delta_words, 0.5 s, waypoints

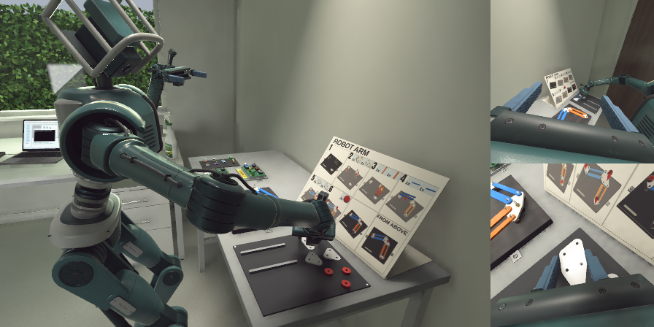R 207 500 697, 12 75 65, 98 0 -19, 46. L -206 70 1131, 80 7 -60, -60 12 -79, 110. Base. Camera 523, 1 36 93, 100 -2 0

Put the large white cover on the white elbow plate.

R left 20 up 60 away 40 tipaway 0 close 10 L right 0 B500500500
